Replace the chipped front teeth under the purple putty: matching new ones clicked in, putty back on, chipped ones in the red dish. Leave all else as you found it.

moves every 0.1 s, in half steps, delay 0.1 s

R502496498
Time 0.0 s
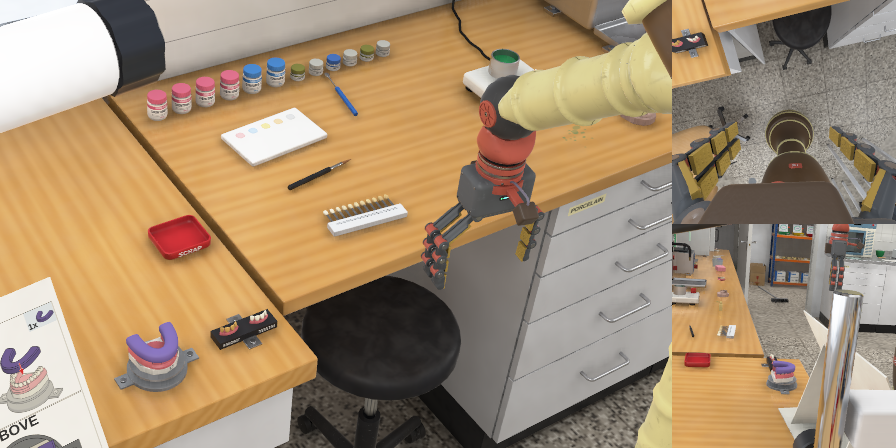C540 R571765548500600501592500540132e613638470

B502500502
B506501507
B512502515
B518504522
B524505529
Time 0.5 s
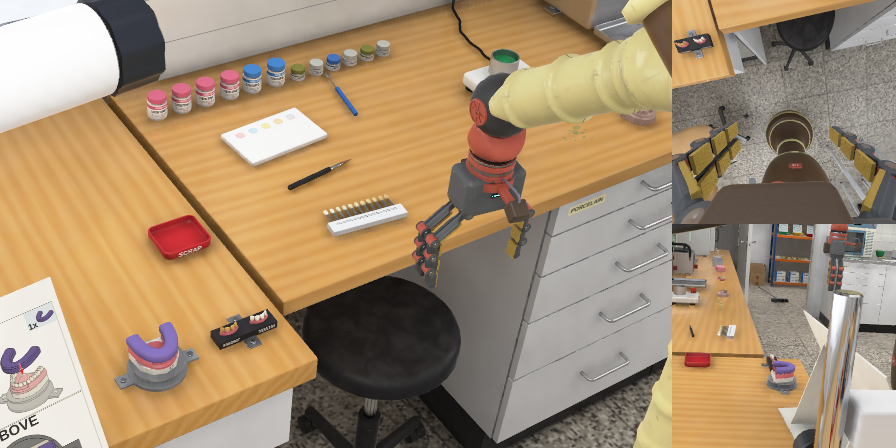C540 R565765549500600501590500543132e609638474

B530506535
R502498498 B535507541
B538509545
B540510549
B542510551
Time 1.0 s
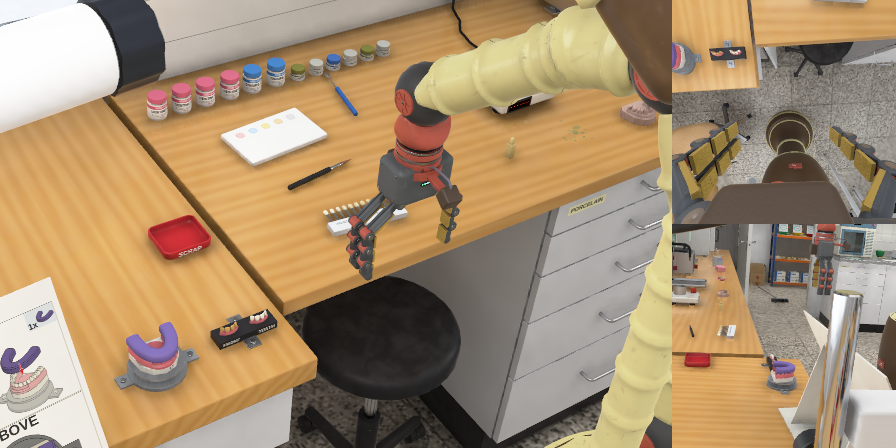C540 R541765553500600500584500555132e597638482

B544510552
B544510552
B542509551
B540509548
B537508545
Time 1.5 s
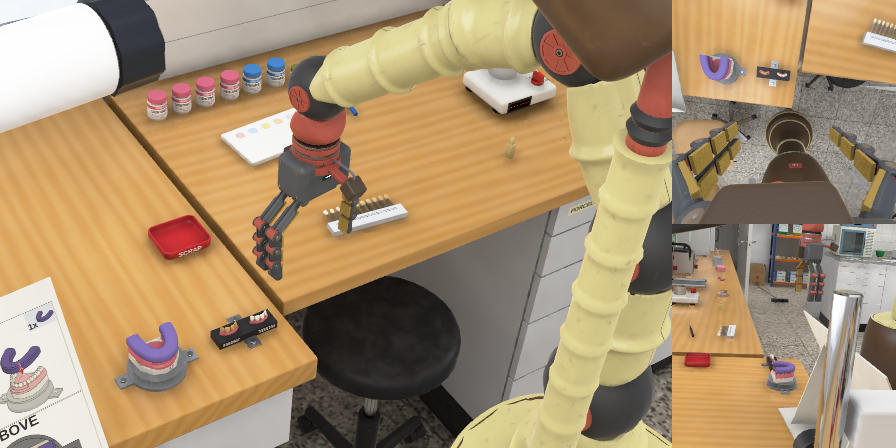C540 R507765551500600500572500569132e575638492

B534507540
B529506535
B524505528
B518504521
B512502514
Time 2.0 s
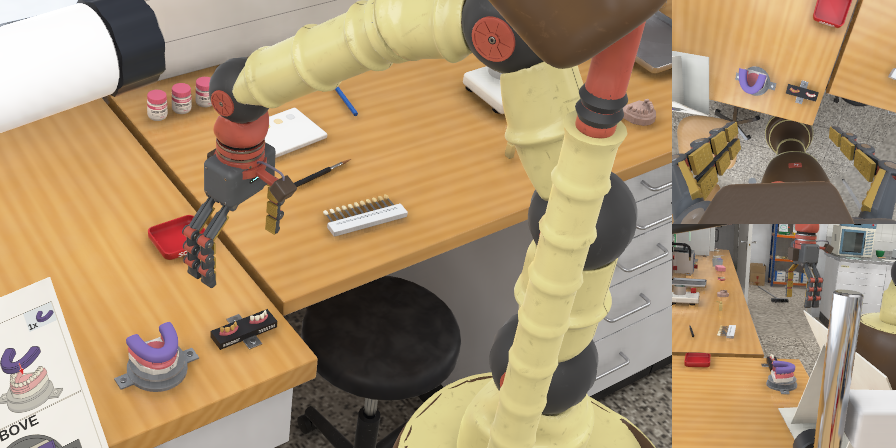C540 R483765547500600500562500578132e556638498

hold
hold
hold
hold
hold
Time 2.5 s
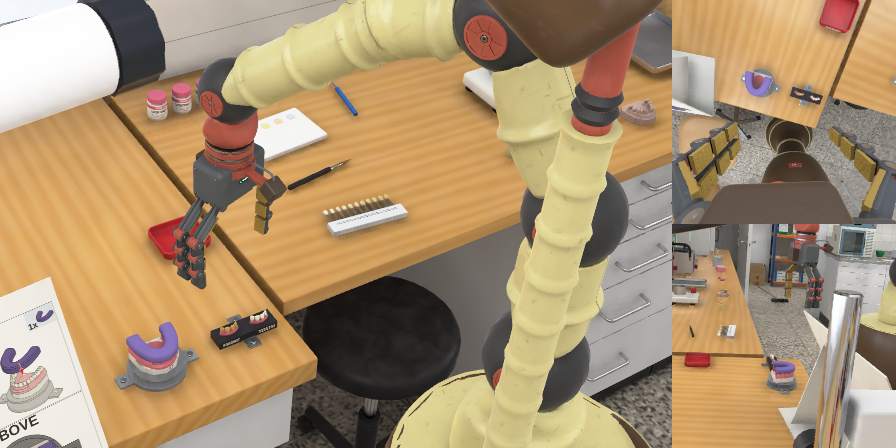C540 R481765546499600500561500579132e555638498

R482506498500500500460
R463514493500500500460
R437528485500498500460
R418536483
R408546479
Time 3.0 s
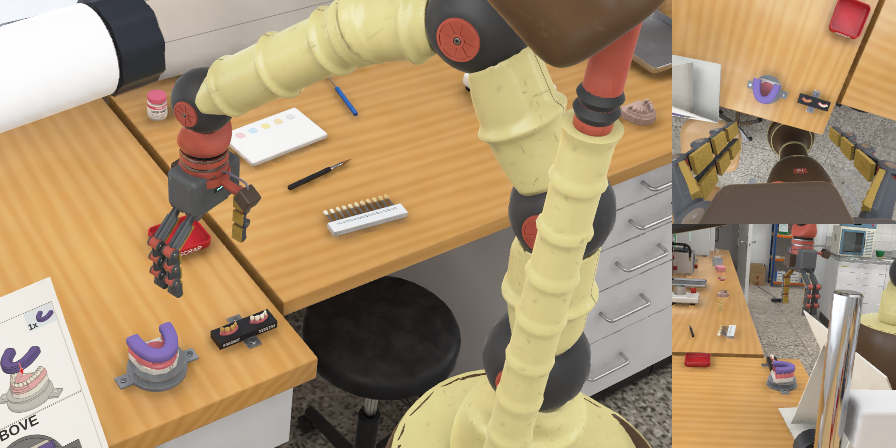C540 R471769544500600500561499579130e548640501

R410552480500500502460
R429566484500498502460
R451576489500498502460
R475568495499500504460
R490550499499500504460
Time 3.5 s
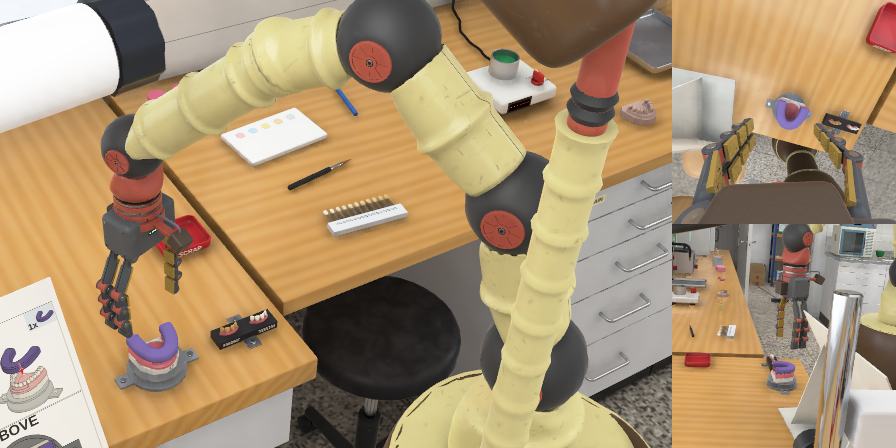C540 R452786540502600500560499580089e527651506

R502528500499500504460
R504516499500500502460
R502504500500500502465
hold
hold
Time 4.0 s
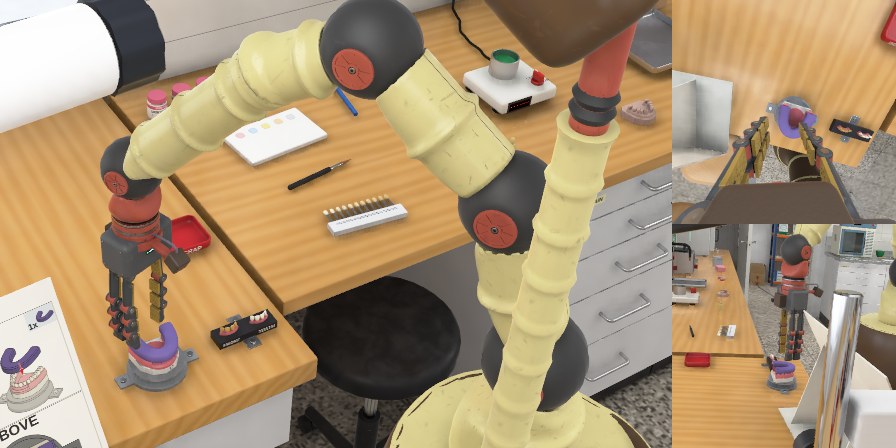C540 R451793540500600500561500580044e523654507

hold
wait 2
R504496501
R506494501
hold
hold
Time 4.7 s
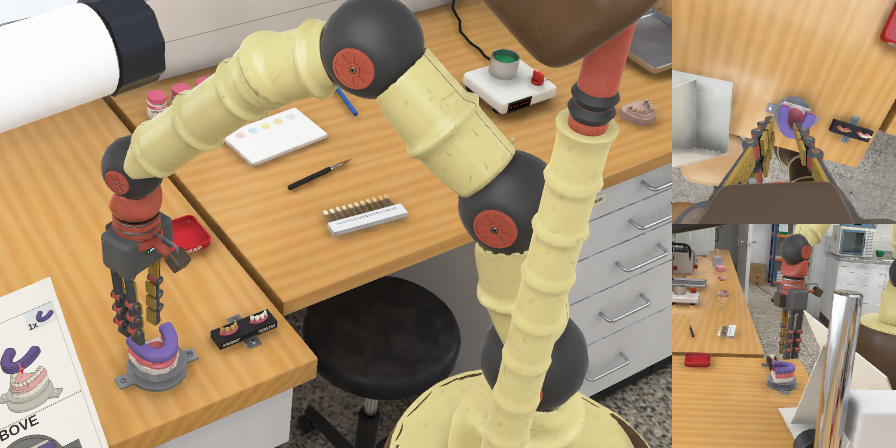C540 R451793540500600500561500580031e523654507

hold
R502496500
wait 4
R504518499
R503538496
R503550494
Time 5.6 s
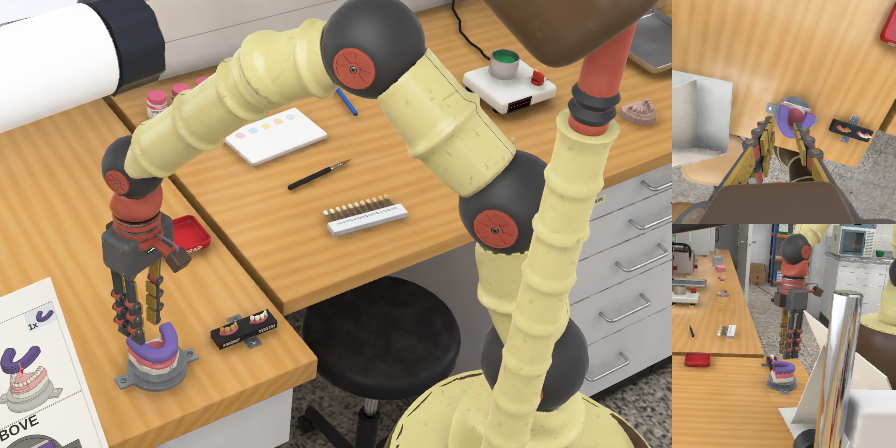C540 R451793540500600500561500580031e523655508

R502544498
R504532499
R504516501502500502500
R504504499
hold
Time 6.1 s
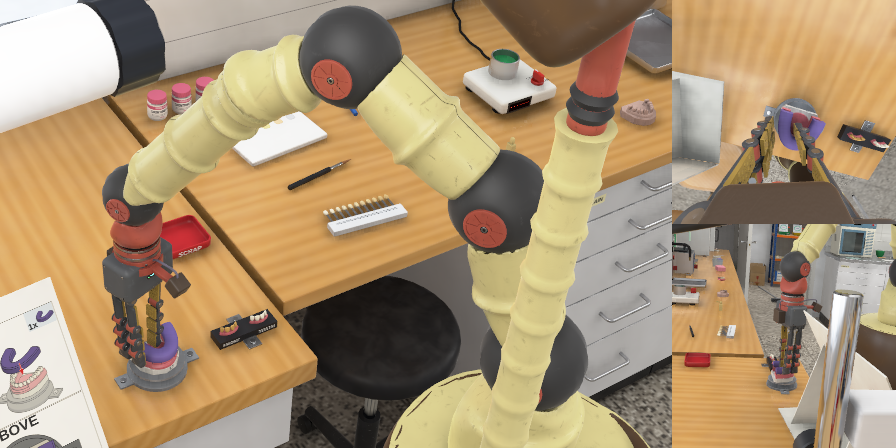C540 R451804539500600500561500580031e518659509

hold
R502498500500500500487
hold
hold
R504496501
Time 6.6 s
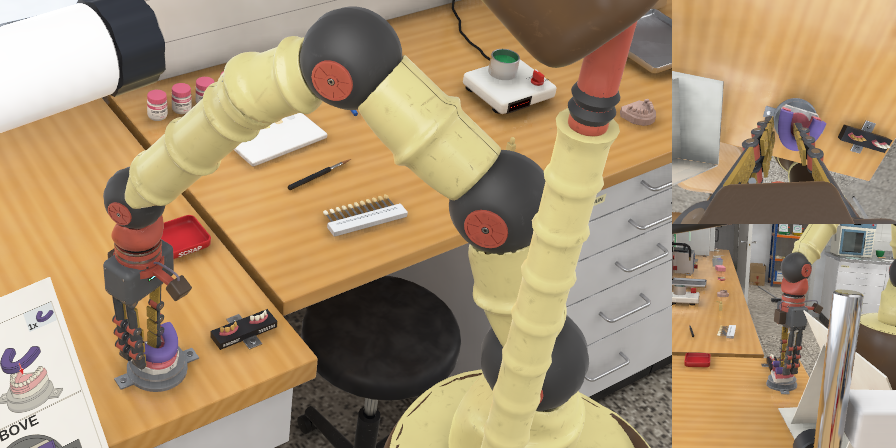C540 R451804539500600500561500580031e518659509

hold
hold
hold
hold
R502482502500498500500
R499468506500492500500
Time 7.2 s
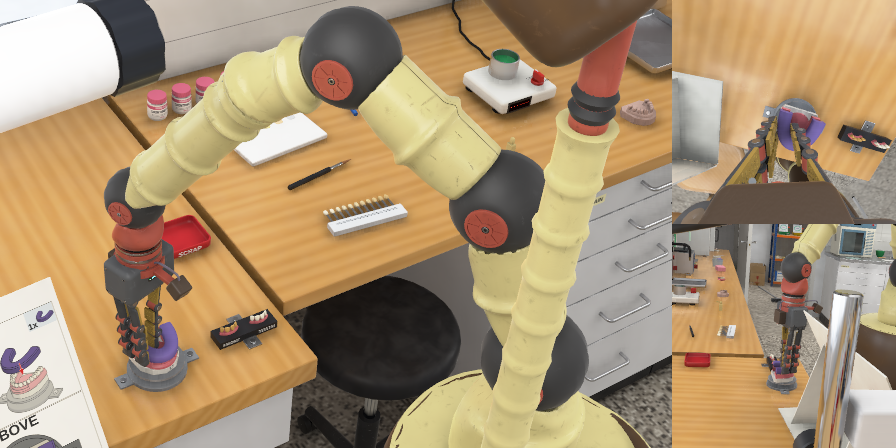C540 R451804539500600500561500580021e518659509

R490464527500482500500
R481472550500472500500
R470486575498464500500
R464498586498460500500
R467514580500460500500
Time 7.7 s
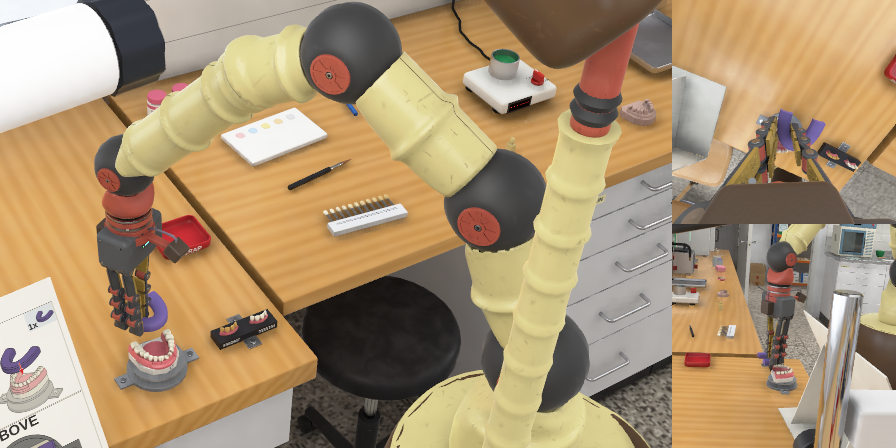C540 R446798551500600500541500591020e518660513

R473526567502460502500
R484546544502460502500
R490560529502462502500
R498562514502474500500
R501552504502486500500
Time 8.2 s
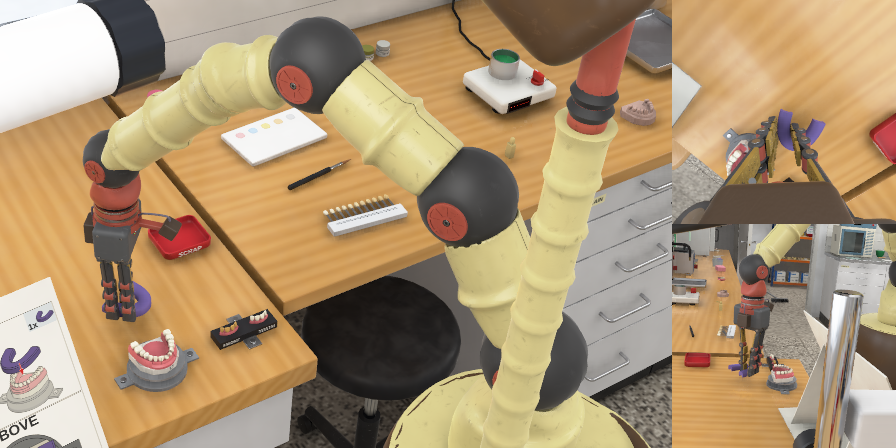C540 R440810564500600500508500600020e510671523

R502534498
R504518499500498502511
R504504501
R504500501
hold
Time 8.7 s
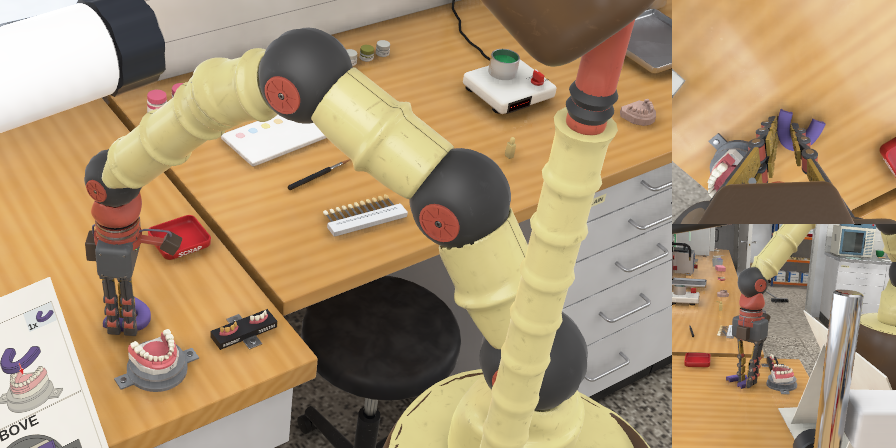C540 R440817565500600500504500600021e507676525

hold
hold
hold
hold
R504478501
R504456499500496500500
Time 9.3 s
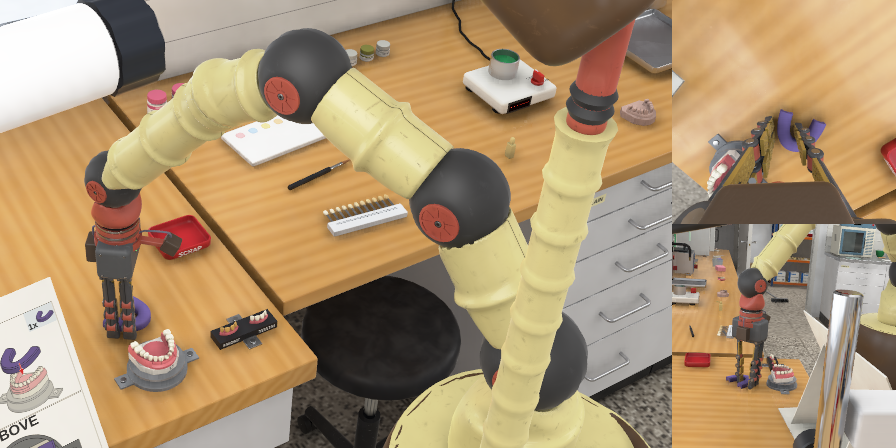C540 R440817564500600500504500600032e506676525

R507432495500484500500
R512422485500472500494
R522428471500464500500
R534444456500462500500
R546464442500462500500
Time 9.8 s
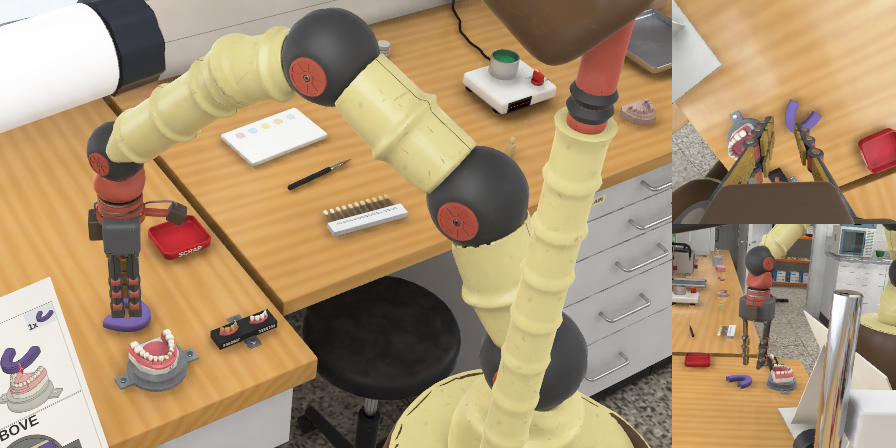C540 R443801560500600500483500599031e513666520

R552478430500462500500
R557490423498464498500
R554498427498466498500
R542506443498472500500
R529512464498480500500
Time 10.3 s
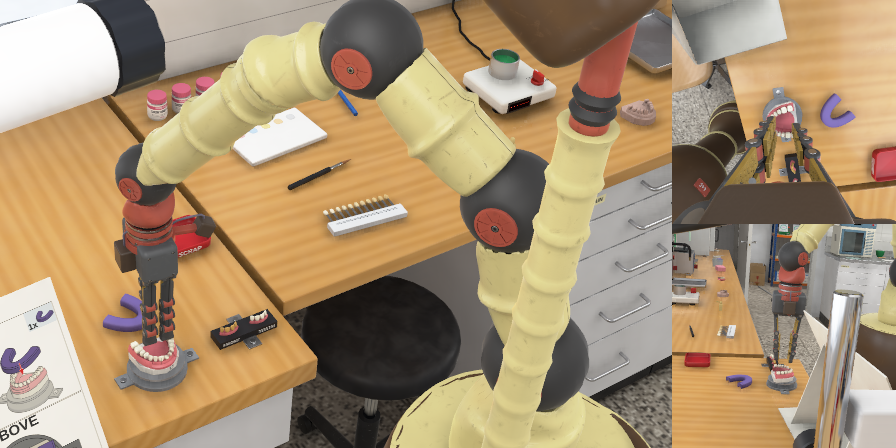C540 R456798542500600501453499588026e523656510

R516514484498488500500
R507510495
hold
R504498499500500500500
hold
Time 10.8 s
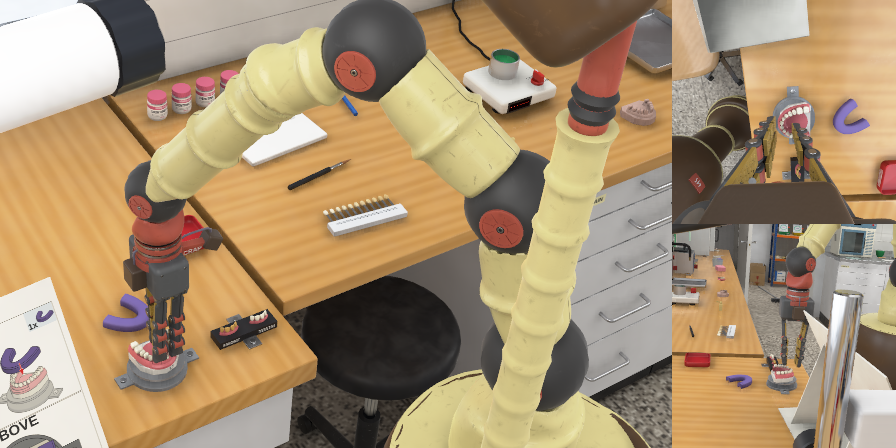C540 R458801539500600500446500584026e524655508

hold
hold
R502498502
hold
hold
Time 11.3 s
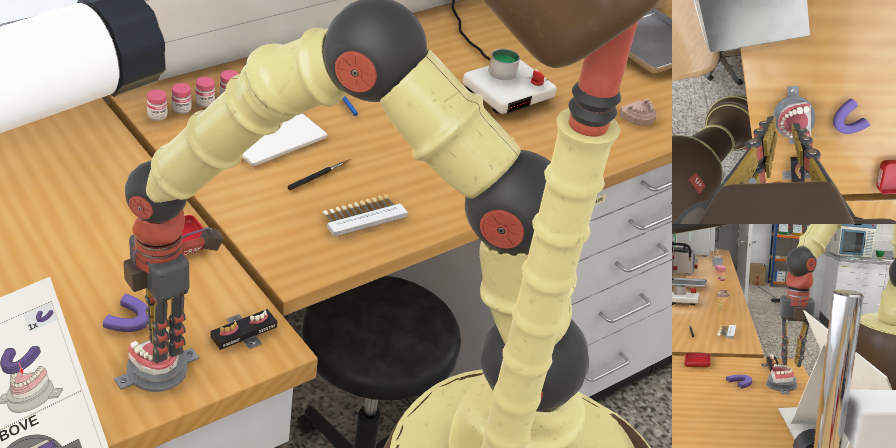C540 R458801539500600500446500584026e524655508

hold
R504510499500498500500
R502522498
R502526498
R502516500
R504506501
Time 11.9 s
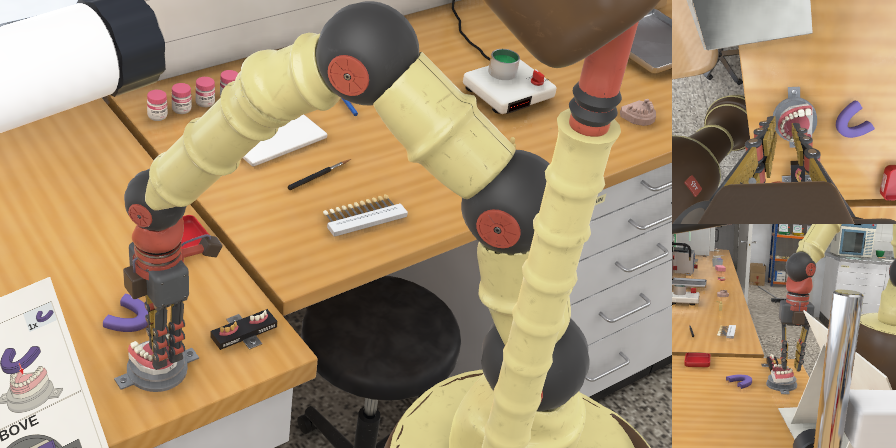C540 R458805538500600500445500584026e522658509

R504498501500500500500
R504496501
R502496500500500500475
hold
hold
hold
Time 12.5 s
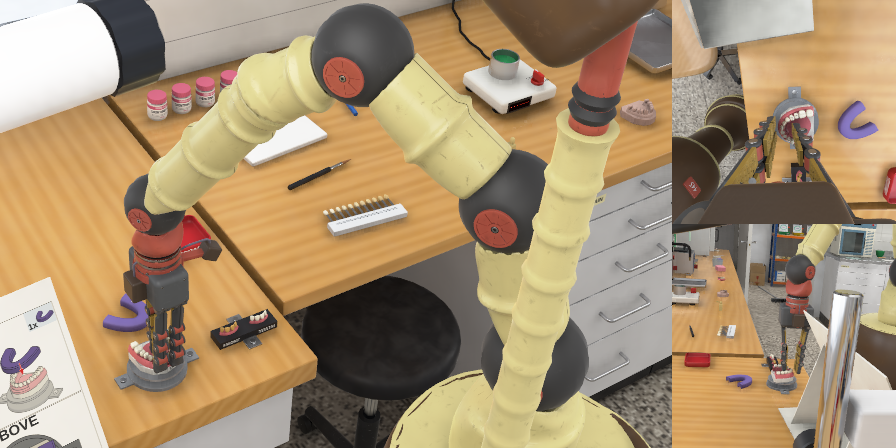C540 R458806538500600500445500584025e521658509

hold
hold
hold
hold
hold
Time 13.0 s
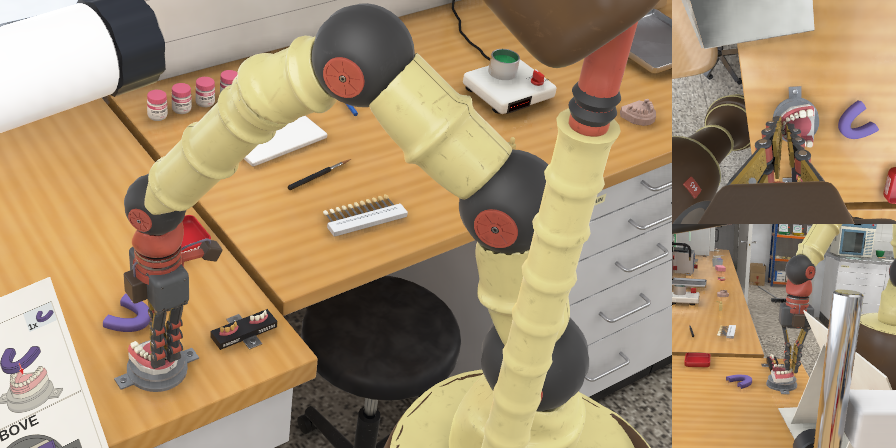C540 R458806538500600500445500584007e521658509

hold
hold
hold
R502490502
R502480502
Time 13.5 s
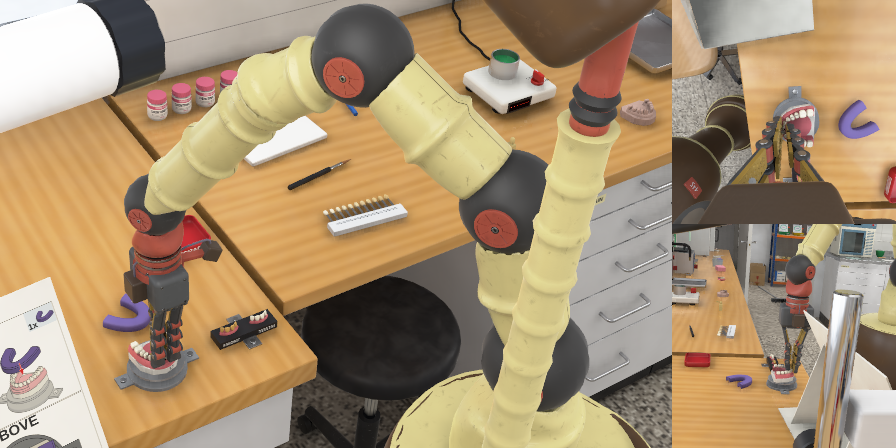C540 R458806538500600500446500584006e521658509

R502464502
R503454510
R500454542
R500464577
R496480602
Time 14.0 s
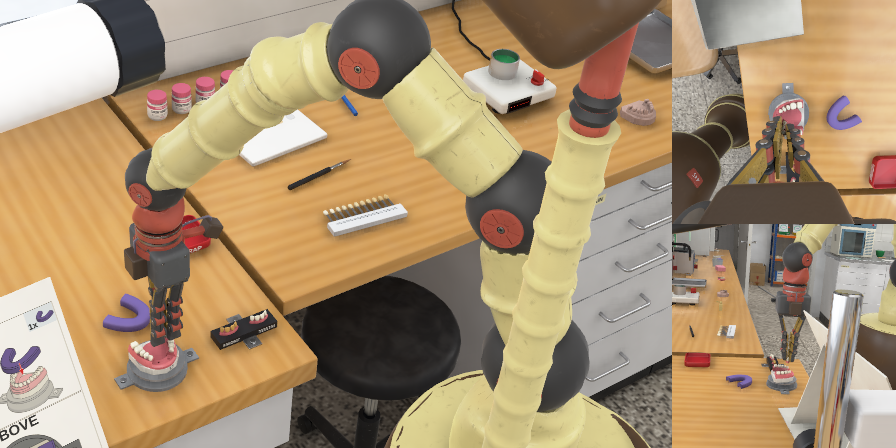C540 R458797544500600500445500584006e525655509

R495492610
R497500611
R497498611
R499496609
R499496609
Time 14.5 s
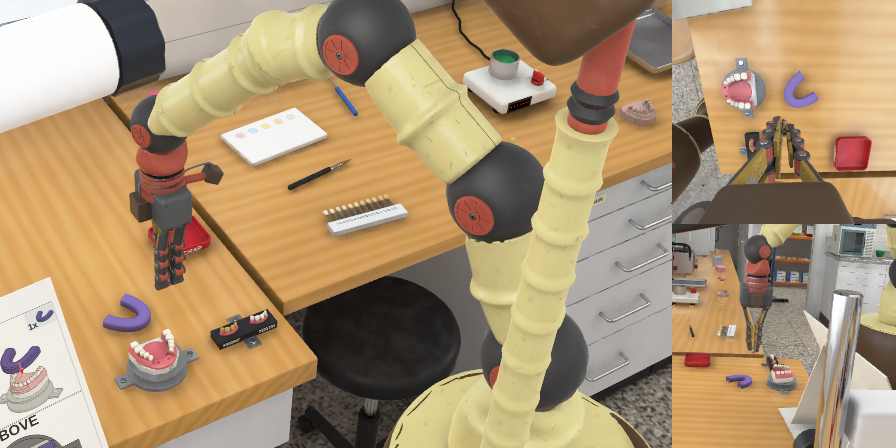C540 R456796575501600499445501584006e522662525

R497498611
R497500611
R495498612
R497500609
R498514601
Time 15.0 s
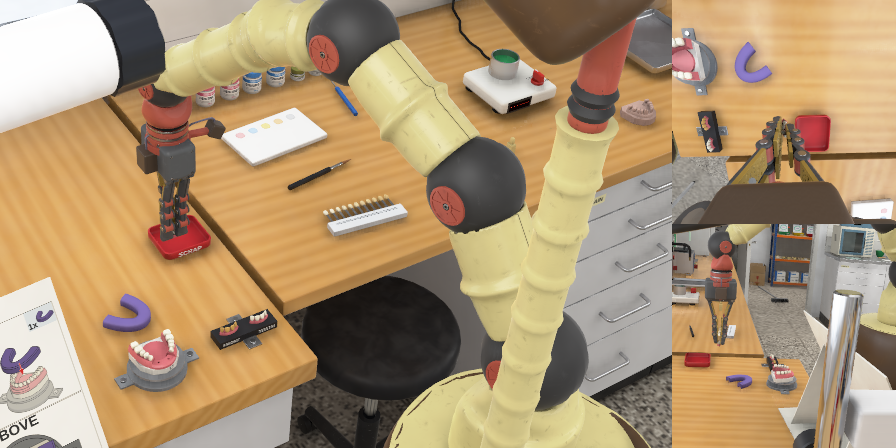C540 R455796602501600499445501584006e520671538

R498530587
R498540556
R500538526
R501526504
R501514496
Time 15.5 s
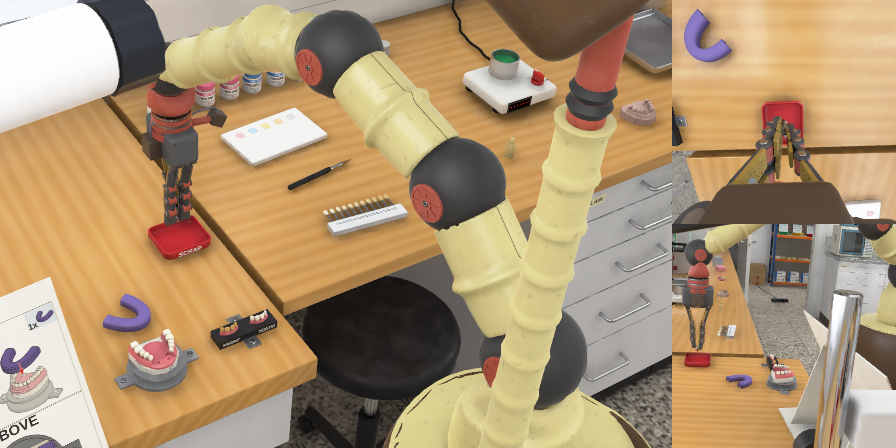C540 R454805618501600500445500584006e517683550

hold
hold
hold
R502498498
hold
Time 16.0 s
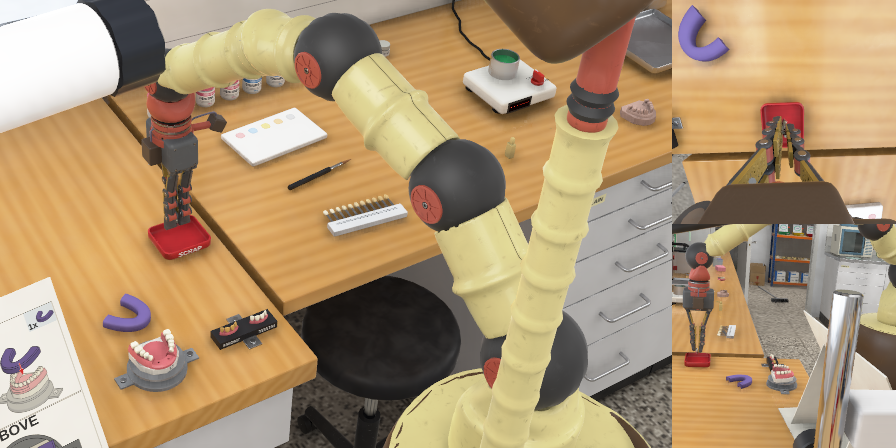C540 R454806618500600500445500584006e516684550

hold
hold
R501496496
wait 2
R502498498
hold
R504504501
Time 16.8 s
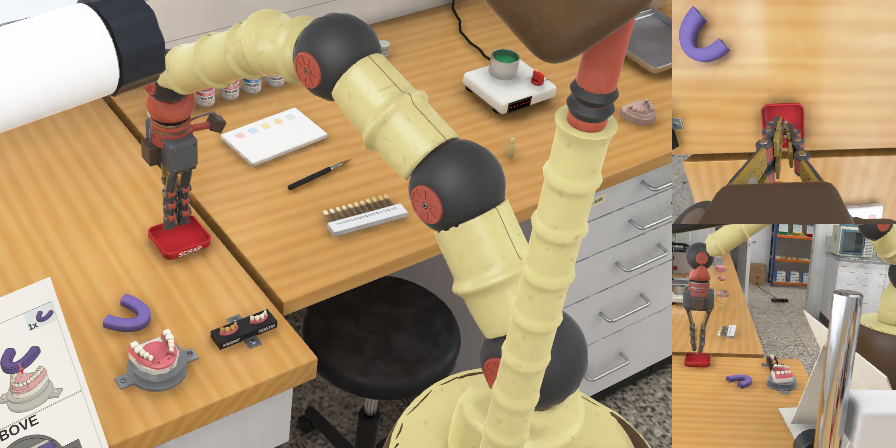C540 R454807617500600500445500584006e516684550

R507516507
R509526507
R507526505
R504520503
R502514500
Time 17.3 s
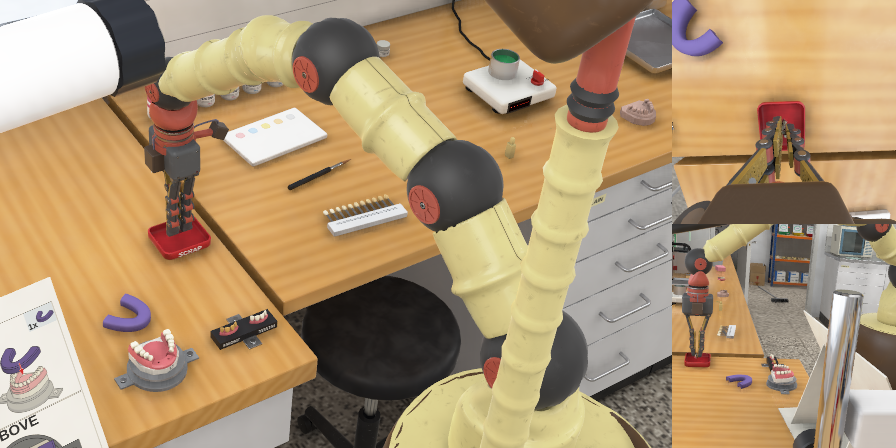C540 R455811619500600500445500584006e516687552

R502506498500500500519
hold
hold
hold
hold
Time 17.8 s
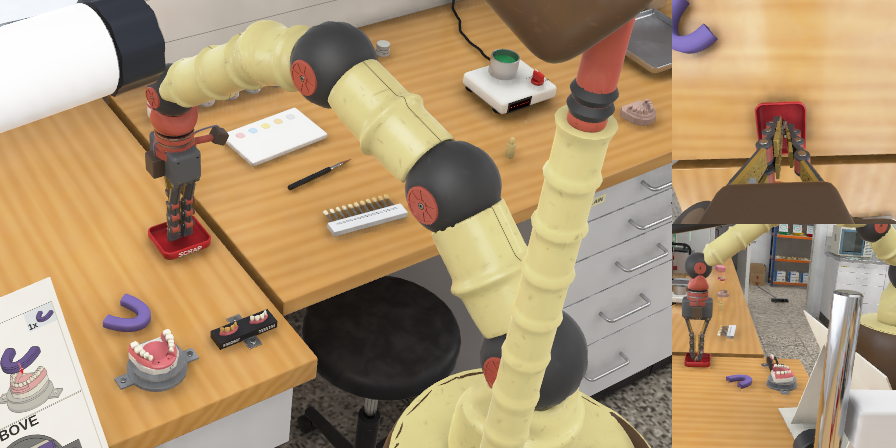C540 R455814619501600500445500584006e515689552

hold
hold
hold
hold
hold
R502478498
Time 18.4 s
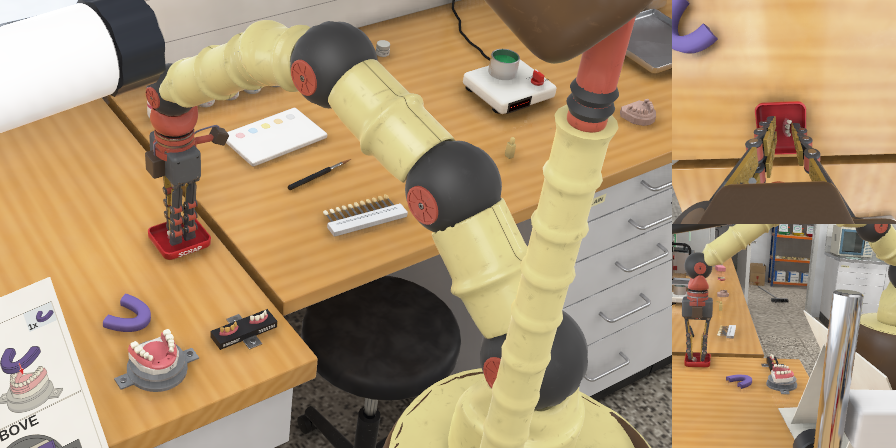C540 R455814619501600500445500584025e515689552

R505456495
R515430482
R530426460
R547438438
R559462421
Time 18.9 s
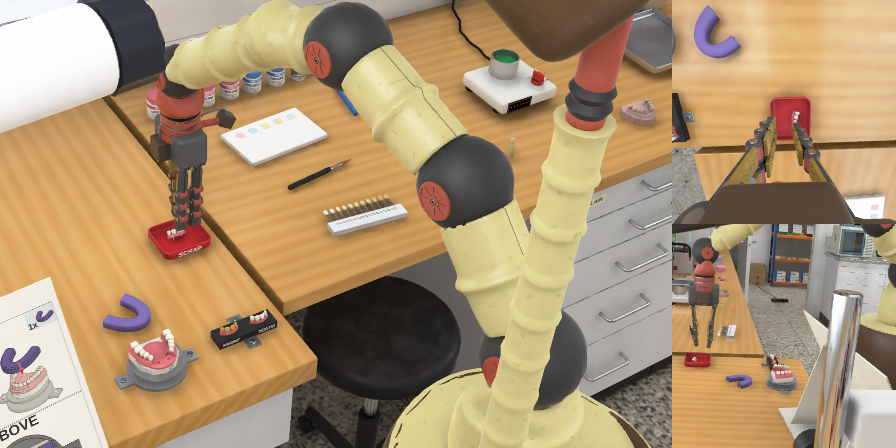C540 R459801614500600501445500584025e519679548

R566484412498502500500
R566494412
R566498412
R566496412
R569496410
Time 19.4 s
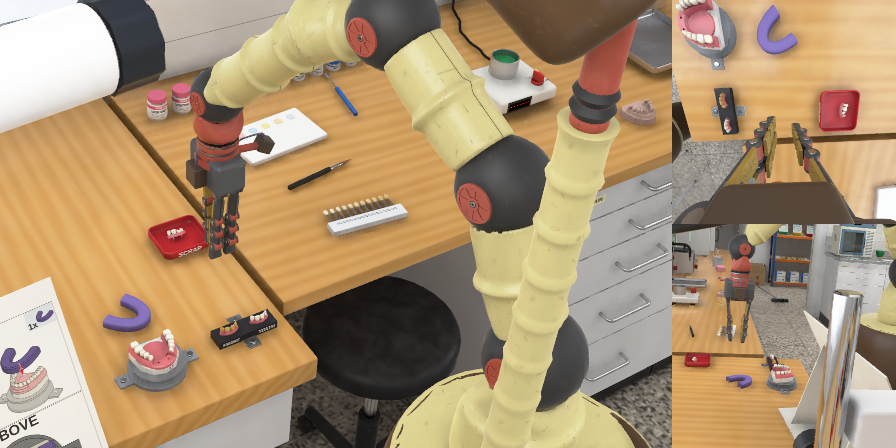C540 R475798592499600501446499584025e530663534

R568498412
R564508418
R556520429
R537530453
R520532474
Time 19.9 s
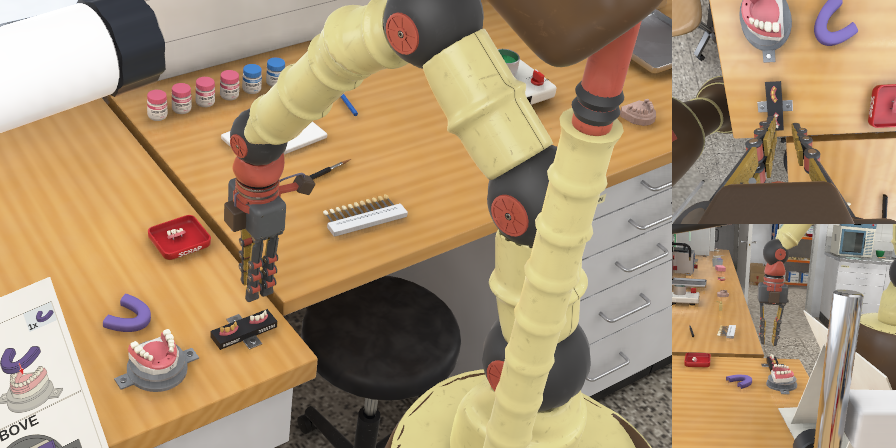C540 R491801571500600500446499584025e539653523

R507526491
R505516497
R502504500
hold
hold
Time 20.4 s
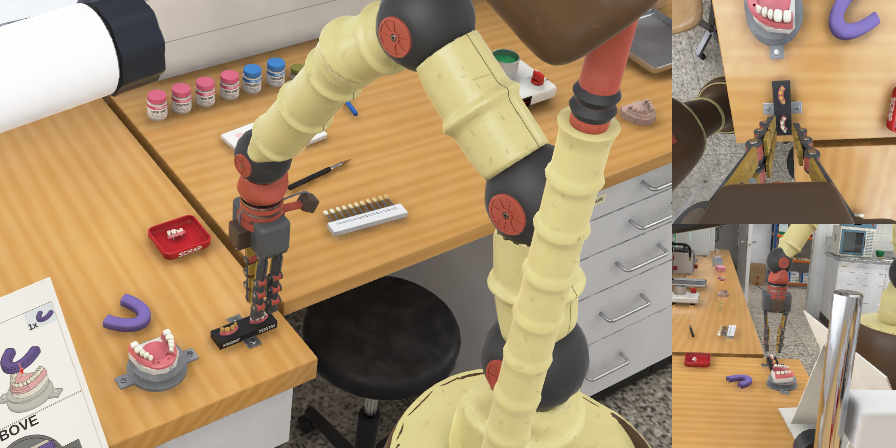C540 R492807570500600500446500584025e538655523

hold
R502498500
R502498502
hold
hold
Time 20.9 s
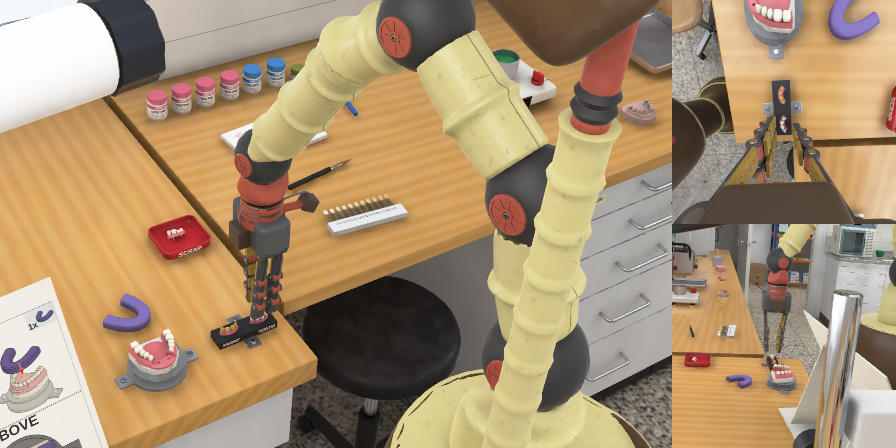C540 R492807570500600500446500584025e538655524

hold
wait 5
R502508498
R505520497
R505524497
R504518499
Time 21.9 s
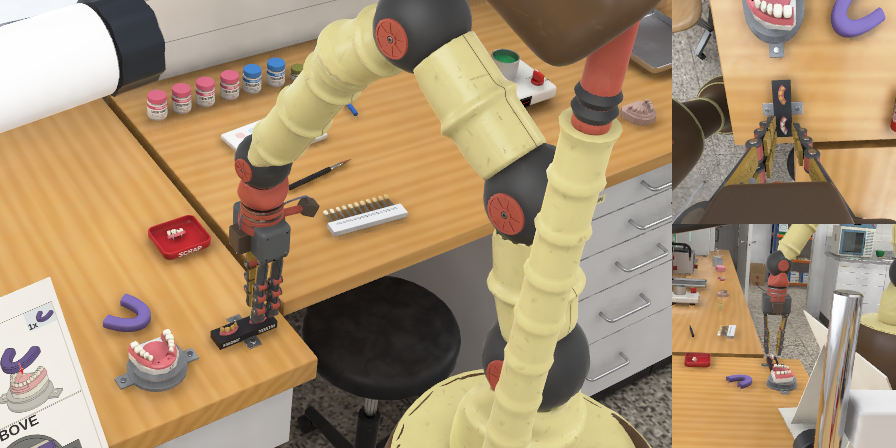C540 R493810569500600500446500584025e537657525

R502512498
R504508499
hold
hold
hold
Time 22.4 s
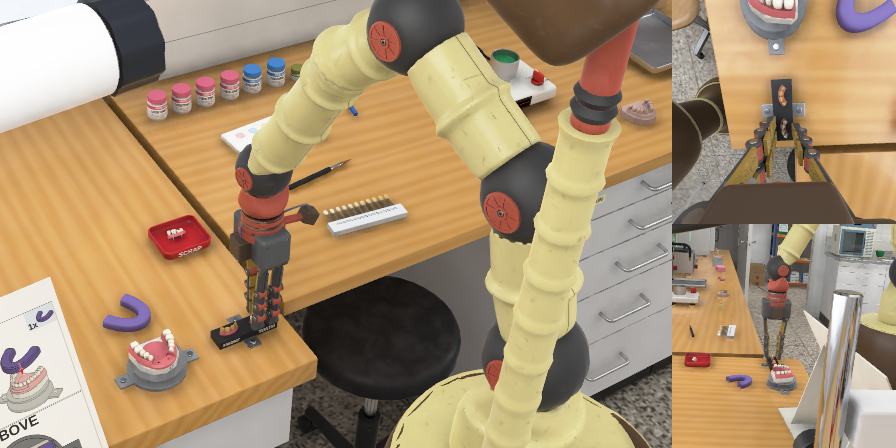C540 R493813570500600500446500584025e536658526

R500498500500500502475
hold
R502498498
hold
hold
R502496500
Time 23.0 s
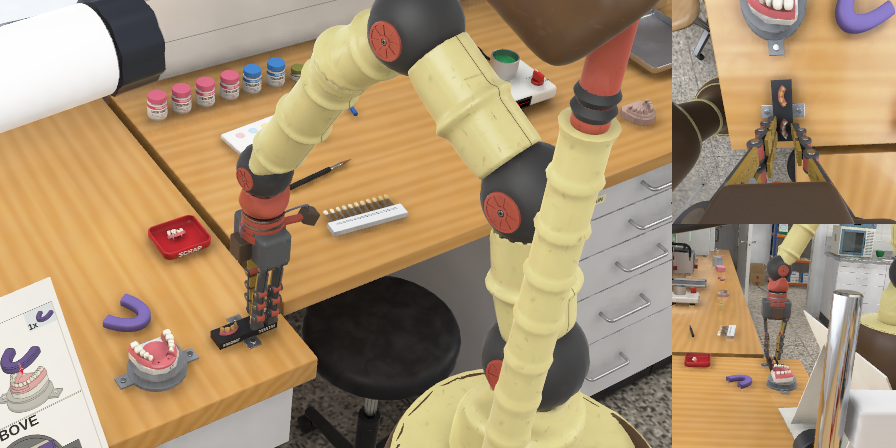C540 R493813569499600500446500584020e536658526

hold
hold
hold
hold
hold
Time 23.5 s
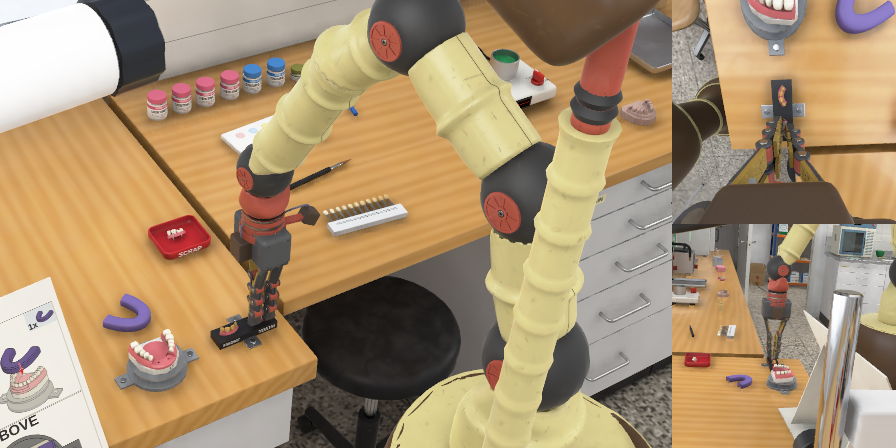C540 R493813569499600500446500584006e536658526

hold
hold
hold
R502486500
R502472500
R499448496
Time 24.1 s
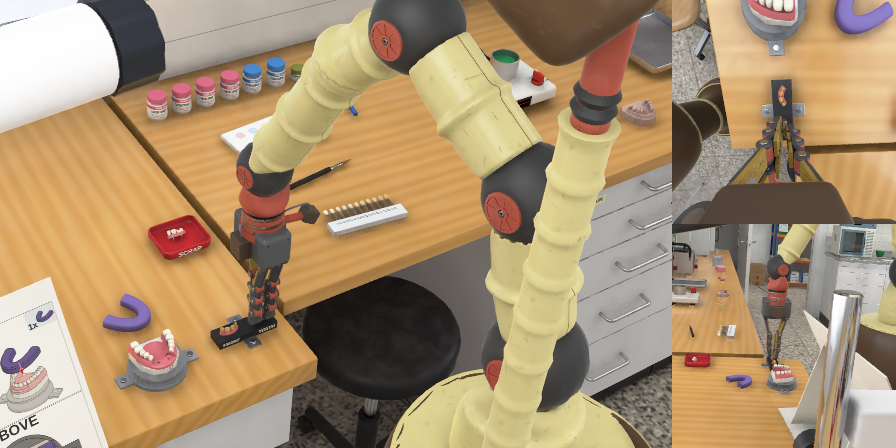C540 R492810570499600500446500584006e537657525

R492432487
R468434469
R444450448
R426474433
R419488428
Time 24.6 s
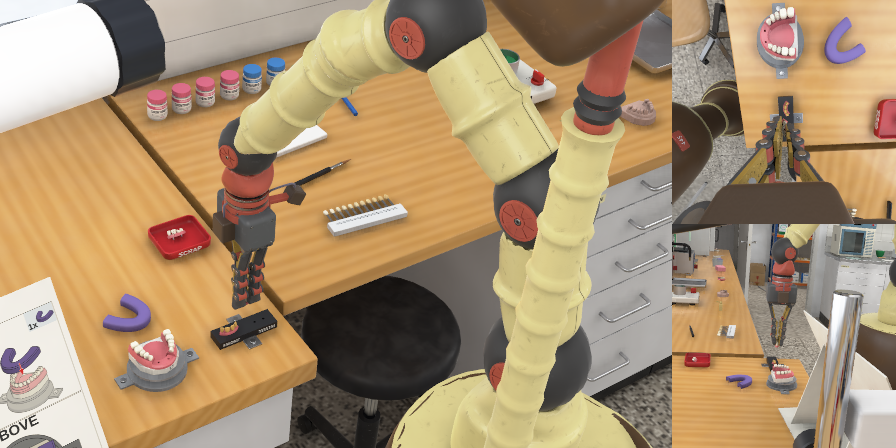C540 R484798562499600500446499584006e539651517

R421498427498500500500
R423498427
R427500429
R434504437
R454514455500502502500
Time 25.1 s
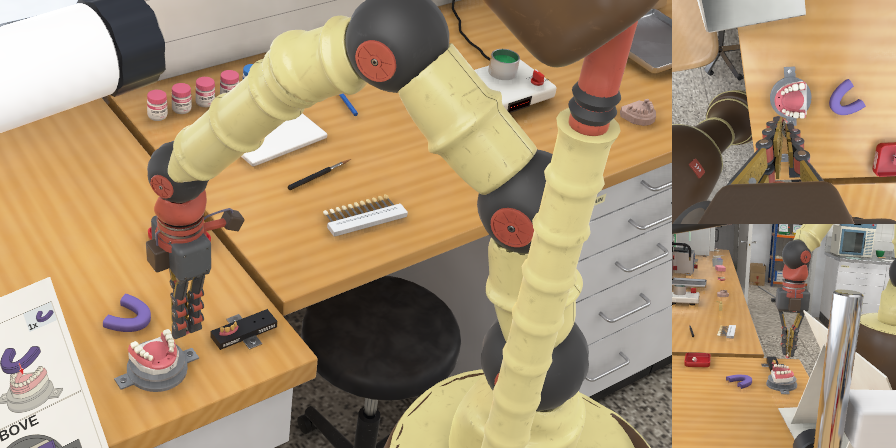C540 R464797543501600500446500584006e530653509

R473520474
R491520489
R498512498
R504506501
hold
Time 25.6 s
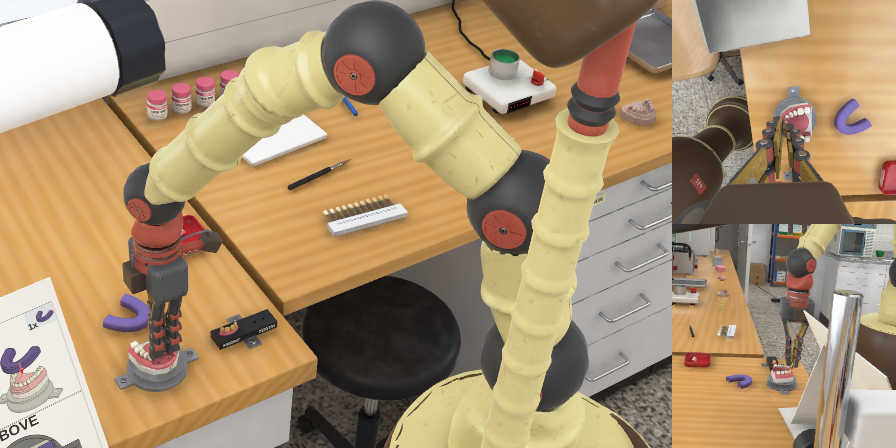C540 R458802538500600500447500585006e524656508

hold
hold
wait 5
R504498499500504500500
R505498497500508500500
R504500499
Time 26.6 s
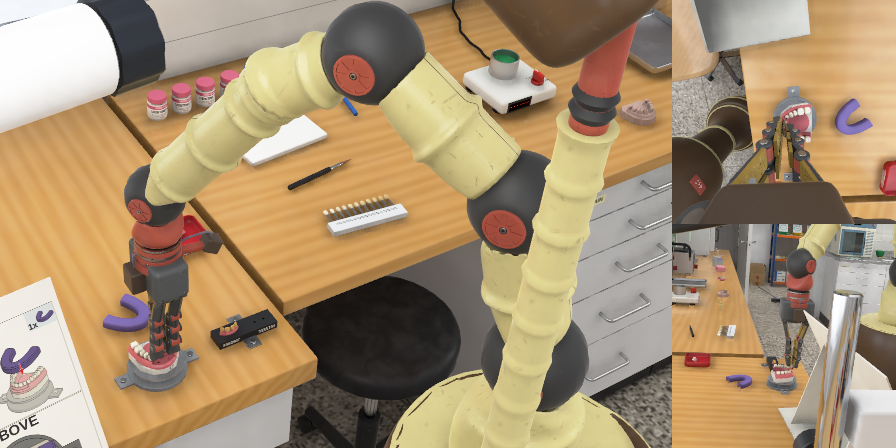C540 R458802538500600500447500585006e523657508

R502502500
R502504500
R502506500
R502506502
R504506503
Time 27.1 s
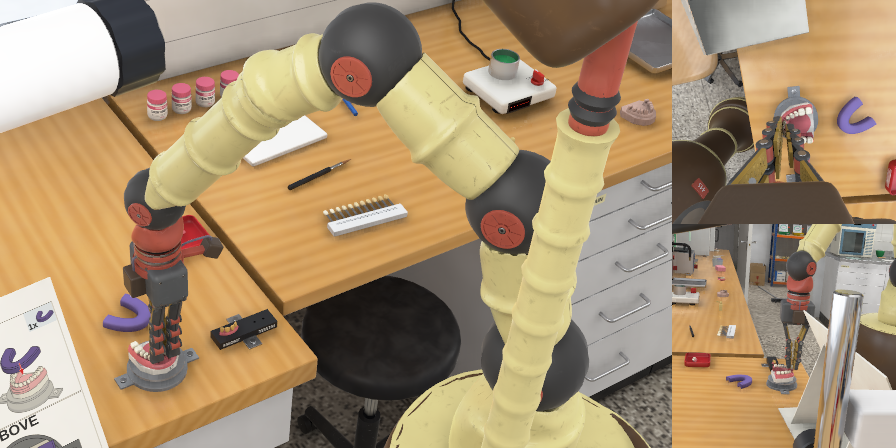C540 R458804538500600500450500586006e522658508

R504504503
R502504500
R502502500
hold
hold
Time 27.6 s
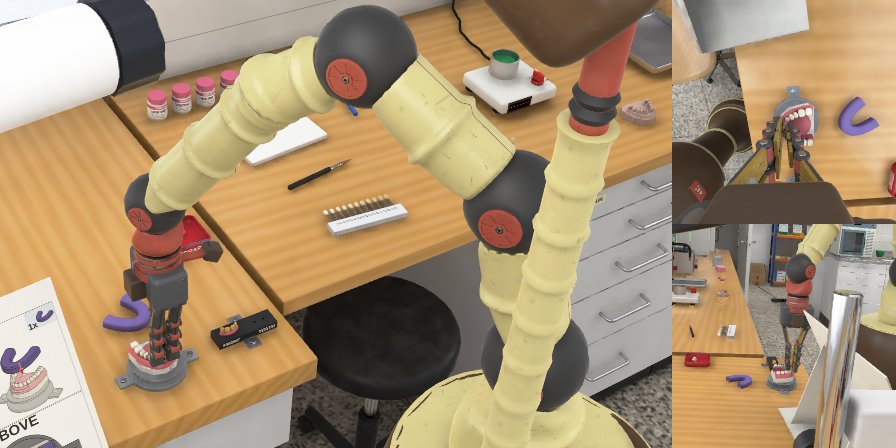C540 R458806538500600500450500586006e522658509

R502504500
R502510500
R502516500
R502520500
R502522500
R502522500
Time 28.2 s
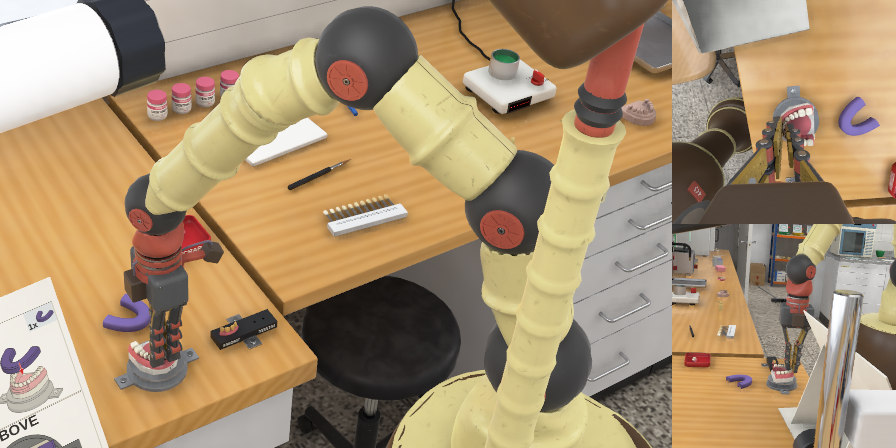C540 R458806538500600500450500586006e521659509

hold
Re485504508
R502514500
R502506500
R502500500
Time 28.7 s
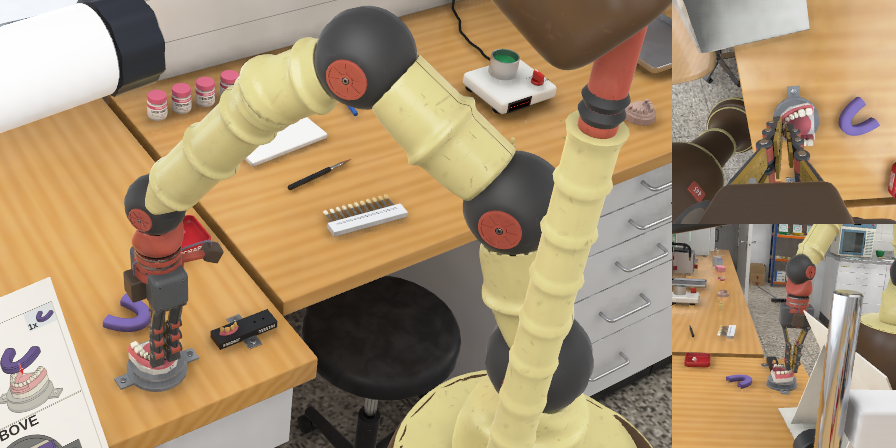C540 R458806538500600500450500586006e520659509

R502494500500500502500
R502492500
hold
hold
R502492500500500502514
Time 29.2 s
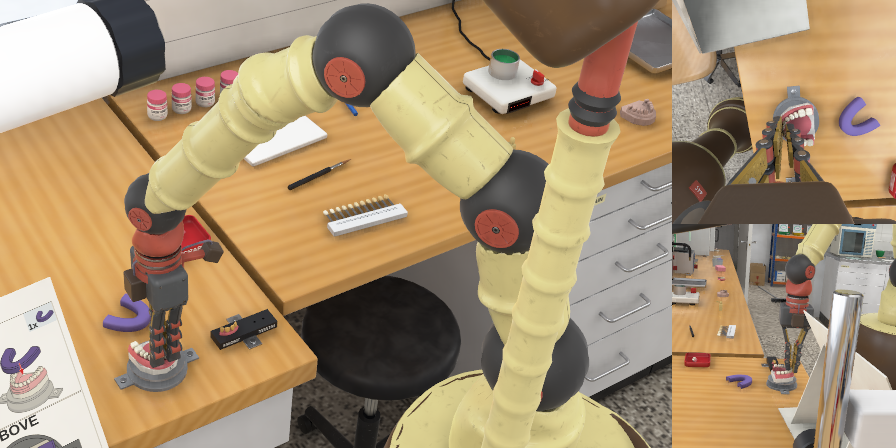C540 R458806538500600500450500586006e521658509

hold
hold
hold
hold
hold
